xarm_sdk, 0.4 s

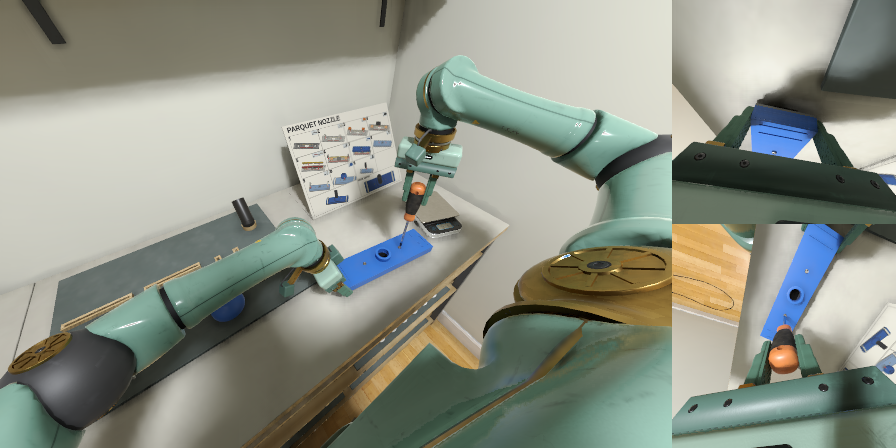R 369 -431 216, -1 1 -100, 86 50 -1, 31. L 399 -241 28, -7 -43 -90, 99 -15 0, 79. Base. Head -37 44. Camera 154 -49 521, 57 -43 -70, -60 -80 0
right.set_servo_cartesian([369.0, -430.7, 215.7, -179.5, -0.9, 120.2])
right.set_gripper_position(239)
left.set_servo_cartesian([399.5, -240.8, 28.1, -179.8, 25.9, 81.4])
left.set_gripper_position(614)
base.move(0.0, 0.0, 0.0)
head.move(-36.8, 44.2)

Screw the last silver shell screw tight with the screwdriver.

right.set_servo_cartesian([368.4, -432.8, 215.1, -179.5, -1.2, 172.3])
right.set_gripper_position(169)
left.set_servo_cartesian([399.7, -241.3, 26.2, -179.7, 25.6, 81.5])
left.set_gripper_position(536)
base.move(-0.2, -0.2, 0.0)
